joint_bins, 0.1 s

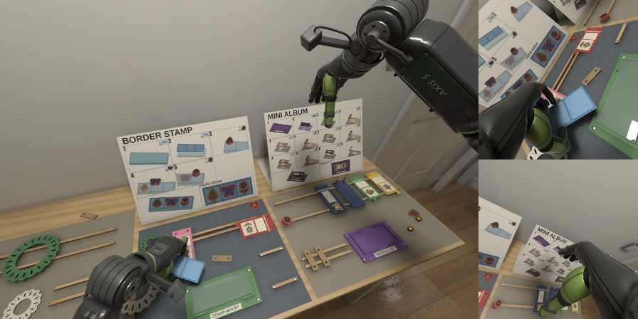R joints 92 40 -59 95 -116 98 -134, 555 -200 390, 0 0 -100, 100 0 0, 96, tips 15 -12 123, 21 106 124, 4 106 125, -13 107 122, -28 104 102. L joints -14 18 -11 138 12 -82 7, 329 165 47, 0 -1 -100, -96 28 0, 29, tips 16 -17 107, 16 -78 108, 6 -45 63, -10 -42 57, -21 -41 51. Torso joints 457. Base. Camera 106 -1 632, 74 0 -67, -1 -100 0

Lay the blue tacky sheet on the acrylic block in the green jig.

128 128 128 128 128 128 128 255 128 128 128 128 128 128 128 128 128 128 128 128 128 128 128 127 119 109 128 97 122 149 37 128 128 128 128 128 128 128 128 128 128 128 128 128 128 128 128 128 128 128
